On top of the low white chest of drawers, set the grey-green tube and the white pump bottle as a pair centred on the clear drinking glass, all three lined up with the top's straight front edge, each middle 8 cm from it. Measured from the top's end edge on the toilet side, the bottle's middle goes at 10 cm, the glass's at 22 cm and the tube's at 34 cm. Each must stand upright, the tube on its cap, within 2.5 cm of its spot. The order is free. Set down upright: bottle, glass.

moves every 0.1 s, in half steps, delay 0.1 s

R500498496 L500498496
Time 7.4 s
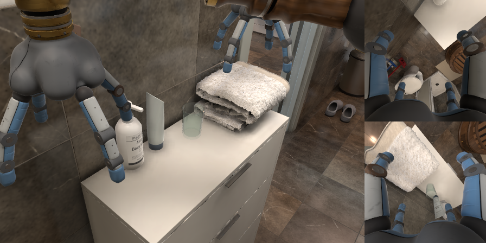C535 R546580447500600500434500425195t500390679i609500679m500609679r391500679e649519429 L455579349500600500566500575195t500610679i610500679m500390679r390500679e558519336

R496498496500502502500t500506500i494500500m500494500r506500500
R492500494502504502500t500512500i489500500m500489500r511500500
R487504489502508504500t500511500i489500500m500489500r511500500
R479508485502510508500t500508500i489500500m500489500r511500500
R471512484503514510500t500506500i489500500m500489500r511500500
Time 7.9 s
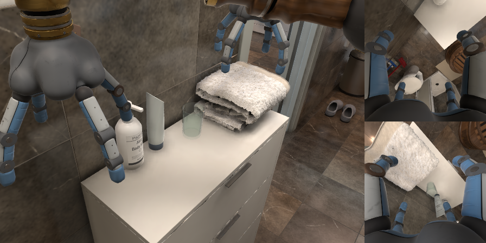C535 R544581446497600500431499428175t500402679i598500679m500598679r402500679e649520429 L455579349500600500566500575195t500610679i610500679m500390679r390500679e558519336

R465514482503518510500t500505500i489500500m500489500r511500500
R463518478503518512500t500506500i489500500m500489500r511500500
R461518478503518514500t500507500i489500500m500489500r511500500e488516499
R463518480503520512500t500508500i489500500m500489500r511500500e486516497 Le492510500
R463516480503520512500t500508500i489500500m500489500r511500500
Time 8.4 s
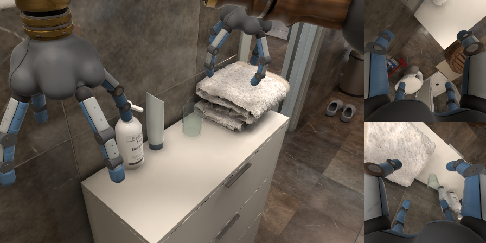C535 R533586442487599505420493440148t500413679i581500679m500581679r419500679e647524429 L455579349500600500566500575195t500610679i610500679m500390679r390500679e558520336

R463520480505520514500t500508500i489500500m500489500r511500500
R465526478505520514500t500509500i489500500m500489500r511500500
R465522480503518512500t500509500i488500500m500488500r512500500
R465524480503518512500t500509500i488500500m500488500r512500500
R465526482503520514500t500510500i488500500m500488500r512500500e484526495
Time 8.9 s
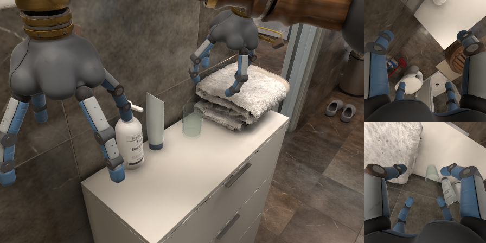C535 R523592438477597512411485456117t500426679i564500679m500564679r436500679e644531428 L455579349500600500566500575195t500610679i610500679m500390679r390500679e558520336

R467528484503520514500t500511500i494500500m500494500r506500500e484526495
R468530490505518512500t500512500i494500500m500494500r506500500e486524495 Le494496500
R470532492505518512500t500513500
R472530492503518512500t500504499i491500498m500491498r509500498
R476526495503516510500t500512496i480500494m500480494r520500494
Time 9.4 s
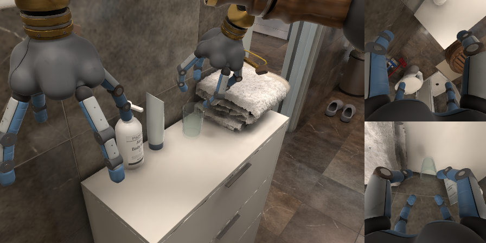C535 R513601435469593520407475472088t500445679i553500679m500553679r447500679e640537427 L455579349500600500566500575195t500610679i610500679m500390679r390500679e558520336

R482522497502510506500t500503499i497500499m500497499r503500499
R486518497t500501501i507500502m500507502r493500502
R492510500502500502500
R498502498
hold
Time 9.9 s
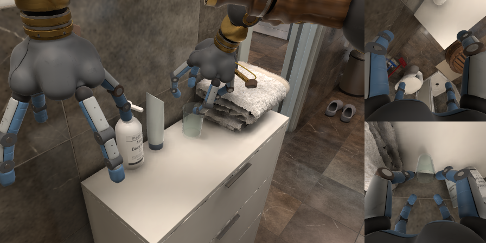C535 R509606436466591523407471478084t500448679i551500679m500551679r449500679e637542425 L455579349500600500566500575195t500610679i610500679m500390679r390500679e558520336

hold
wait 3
R500496496
R500494496
hold
hold
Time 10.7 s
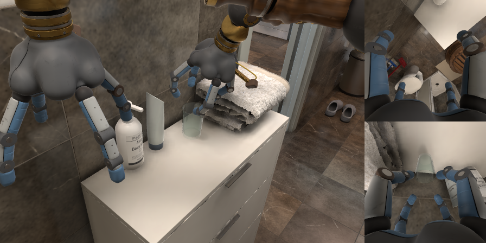C535 R509606435466591523407471478085t500447679i552500679m500552679r448500679e638542425 L455579349500600500566500575195t500610679i610500679m500390679r390500679e558520336

R500500496
R500512496
R498528498
R498540498
R500548498e492524494
R500544496
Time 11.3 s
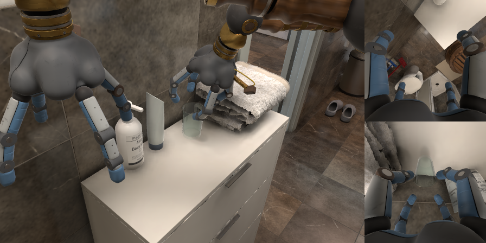C535 R509612435466591523407471478085t500448679i552500679m500552679r448500679e637545425 L455579349500600500566500575195t500610679i610500679m500390679r390500679e558520336

R500536496
R500528496
R502520498
R502508498
hold
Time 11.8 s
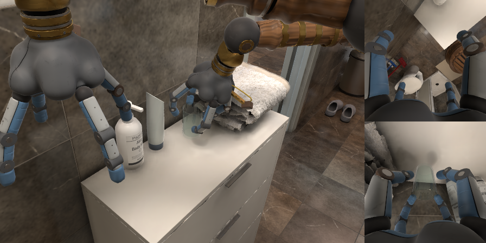C535 R509622435466591523407471478085t500448679i552500679m500552679r448500679e637550424 L455579349500600500566500575195t500610679i610500679m500390679r390500679e558520336

hold
Rt500503500i497500500m500497500r503500500
R500498498500498500500t500505500i494500500m500494500r506500500
R502498496t500505500
R502498496500502500500t500505500i494500500m500494500r506500500
R502498496t500505500i494500500m500494500r506500500
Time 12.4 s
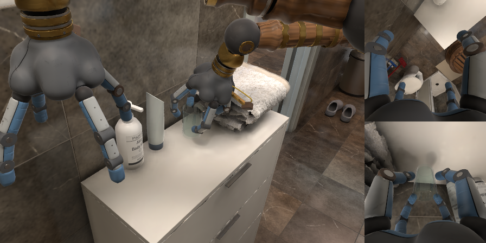C535 R509622435466591523407471477076t500452679i547500679m500547679r453500679e638551424 L455579349500600500566500575195t500610679i610500679m500390679r390500679e558520336

Rt500505500i494500500m500494500r506500500
R502498496t500505500i494500500m500494500r501500500
Rt500505500i494500500m500500499
R502498496t500502499i497500498m500496498r505500498
Rt500506497i491500496m500488495r514500495
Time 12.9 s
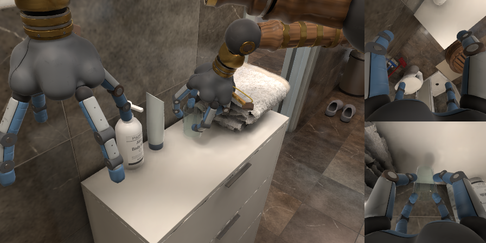C535 R510622435466591523407471478065t500458679i540500680m500543680r456500680e638551424 L455579349500600500566500575195t500610679i610500679m500390679r390500679e558520336

Rt500510495i485499493m500481493r520500493
Rt500512495i482500493m500480493r520500493
R500496498
R502486496m499482494
R502474492
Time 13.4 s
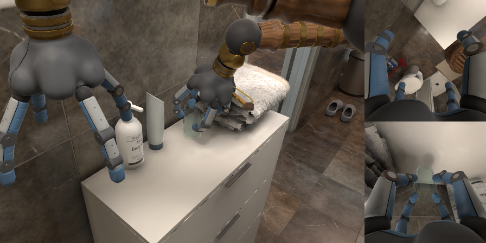C535 R510622435466591523407471478062t500459678i540499678m501540678r459500678e638551424 L455579349500600500566500575195t500610679i610500679m500390679r390500679e558520336

R503462484r518501494e496480504
R503456474
R501462454
R500472432
R497480414e476498495 L500500498
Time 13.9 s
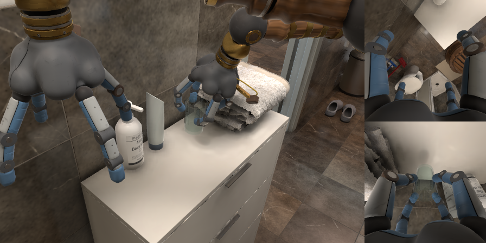C535 R510614429466591523407471478062t500459678i540499678m501540678r459500679e638547425 L455579349500600500566500575195t500610679i610500679m500390679r390500679e558520336

R497486404e470500492
R498496398e466504490
R496506400e465510488
R495516414
R496526434
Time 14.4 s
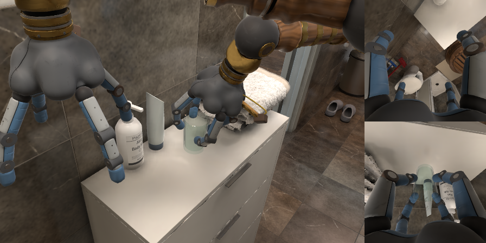C535 R509612404466591523407471478062t500459678i540499678m501540678r459500679e631547423 L455579349500600500566500575195t500610679i610500679m500390679r390500679e558520336

R498530460
R499526482
R500514494
hold
Ri482502493m498483494r518500493
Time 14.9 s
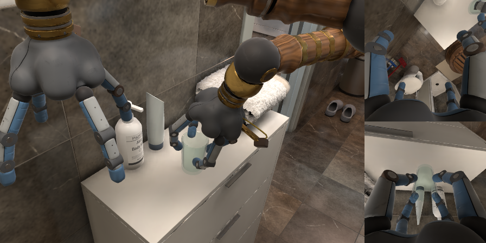C535 R509619394466591523407471478062t500459678i540499678m501540678r459500679e627552420 L455579349500600500566500575195t500610679i610500679m500390679r390500679e558520336

hold
R500498496
R500506496
R500516496
R500514498
R500508498
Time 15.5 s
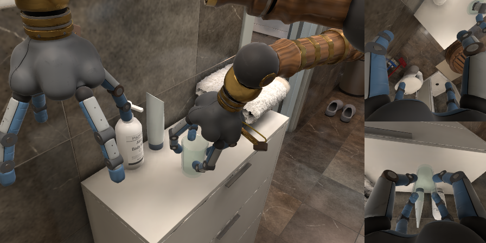C535 R509621394467591523407471478062t500459678i539500678m500541678r459499679e627553420 L455579349500600500566500575195t500610679i610500679m500390679r390500679e558520336

hold
hold
R500500498500498500500t500509497i487501495m499487495r514500495
Rt500503499i495500499m500495499r505500499
Rt500499500i501500500m500501500r499500500
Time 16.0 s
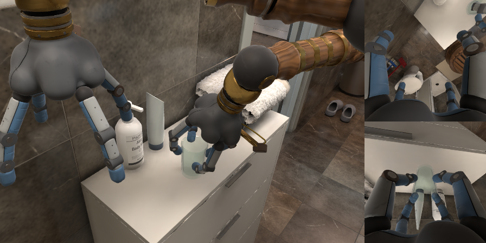C535 R509622394466591523407471477062t500459678i539500678m500541679r458500679e628554420 L455579349500600500566500575195t500610679i610500679m500390679r390500679e558520336

Rt500499500i501500500m500501500
Rt500498500i502500500m500501500r499500500
R500496496t500497500i502500500m500501500r499500500
R500478496t500494500i508500500m500505500r495500500e492484502
R500456498500502500500t500489500i513500500m500512499r488500499e494474506
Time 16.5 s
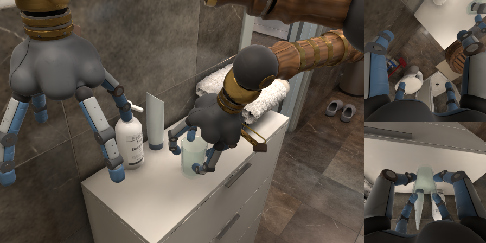C535 R509622394466591522407471477069t500456678i542500679m500544679r455500679e628554420 L455579349500600500566500575195t500610679i610500679m500390679r390500679e558520336

R500430498502506502500e490466505
R494412502504512504500m500507500r493500500e482460503
R475406515506518504500t500498500r498500500e468458498
R458416530506522506500e454458491
R448426541508522506500i501500500e455460489
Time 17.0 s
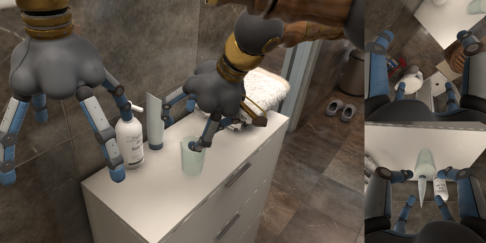C535 R505601397466590529406469487090t500445678i554500679m500555679r445500679e624544421 L455579349500600500566500575195t500610679i610500679m500390679r390500679e558519336

R447436547508520506500e453468485
R458452538506516506500e465476488
R470468526504508504500
R487482513
hold
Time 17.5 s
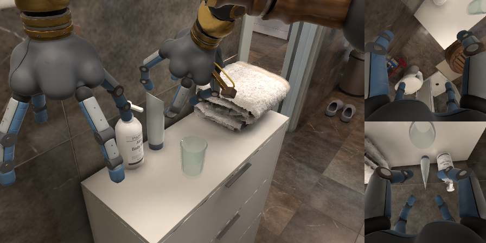C535 R494588408467587537406465499090t500445678i555500679m500555679r445500679e614535419 L455579349500600500566500575195t500610679i610500679m500390679r390500679e558520336

R500498498
hold
R498502498t500502500i497500500m500497500r502500500
R494516504t500507500i492500500m500492500r508500500
R487532509t500511500i488500500m500488500r512500500
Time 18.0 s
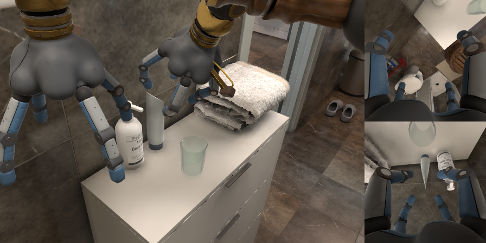C535 R493588408467587537406465498088t500446678i554500679m500554679r446500679e614535419 L455579349500600500566500575195t500610679i610500679m500390679r390500679e558520336

R481556517t500504500i497500500m500497500r503500500
R475572525t500503499i494500498m500494498r506500498e485534487
R474574527t500501500i498500500m500498500r502500500e483534485
R479566523t500501500i497500500m500497500r502500500e485534485
R483556519t500505499i492500498m500492498r507500498e489530487
